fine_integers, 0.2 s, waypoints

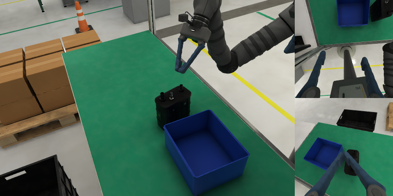R 604 -316 1113, 63 24 -74, 36 -93 0, 0. L 416 -7 1232, 0 0 -100, -35 -94 0, 124. Camera 1021 268 1612, -32 -68 -66, -87 49 -9
60429,-31570,111321,-27678,-5085,-10643,0,41576,-714,123202,30903,-5618,-2,12400

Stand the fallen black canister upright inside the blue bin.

57878,-33611,106730,-28456,-3352,-10773,4000,41578,-711,123200,30909,-5617,0,12400
